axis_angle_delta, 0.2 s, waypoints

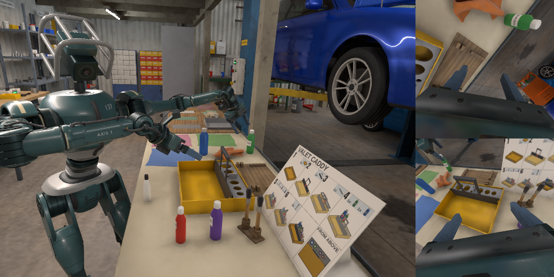R 470 149 270, 18 79 -58, 98 -22 0, 110. L 357 683 230, 27 41 -87, 22 85 47, 75. Base. Camera 1032 -444 588, -60 74 -31, 77 64 4

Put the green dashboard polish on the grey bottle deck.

right position: 0.0 0.0 0.0; rotation: 0.52 -0.84 0.11 0.8
left position: -1.6 3.7 -1.8; rotation: -0.04 -0.60 0.80 18.5
base: 0.0 0.0 0.0
